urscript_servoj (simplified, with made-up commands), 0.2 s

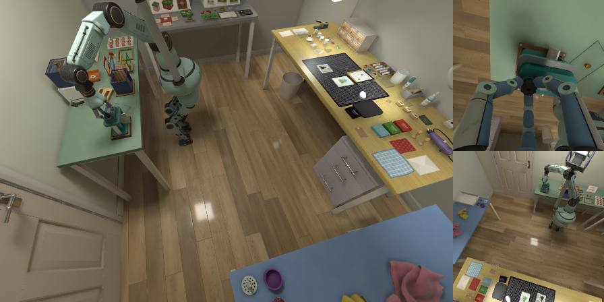R joints -62 36 71 -9 68 168, 282 523 995, 1 0 -100, -23 -97 0, 22, tips 0 -19 145, 16 9 146, -16 10 146. Torso joints 237. Base. Camera -240 1318 1760, -10 -50 -86, -98 18 1
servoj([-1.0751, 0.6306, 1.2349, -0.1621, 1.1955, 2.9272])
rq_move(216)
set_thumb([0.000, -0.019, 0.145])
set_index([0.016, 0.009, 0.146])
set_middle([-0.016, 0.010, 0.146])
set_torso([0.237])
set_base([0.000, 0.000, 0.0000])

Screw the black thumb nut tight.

servoj([-1.0754, 0.6255, 1.2381, -0.1618, 1.1971, 2.9009])
rq_move(218)
set_thumb([0.000, -0.020, 0.145])
set_index([0.017, 0.009, 0.146])
set_middle([-0.017, 0.011, 0.146])
set_base([0.000, 0.000, -0.0001])
